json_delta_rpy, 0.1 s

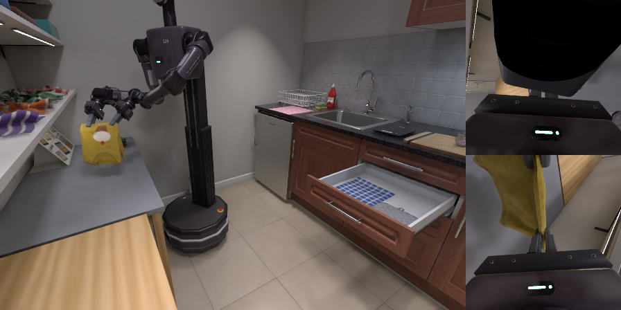R 527 -195 1058, 67 33 -66, 53 41 74, 7. L 457 -102 1061, 81 -1 -58, -54 -40 -74, 7. Base. Camera 1133 1016 1356, -80 -46 -39, -50 87 -2

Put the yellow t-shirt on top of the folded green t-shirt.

{"right": {"grip": 0.04}, "left": {"position": {"x": -0.2, "y": -0.4, "z": 0.2}, "grip": 0.04}, "base": {"forward": 1.3, "left": 3.4, "turn_left": -2.9}}
